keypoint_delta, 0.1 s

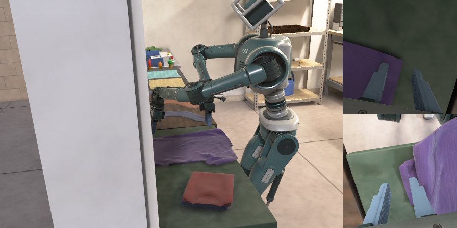R 162 703 1783, 1 100 1, 20 1 -98, 30. L -137 705 1716, -25 97 -3, -15 -1 99, 36. Base. Camera 1555, -2 34 94, 100 5 0

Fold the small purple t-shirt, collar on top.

R500511499499500500499500500 L500510500500500500500500500 B500500500
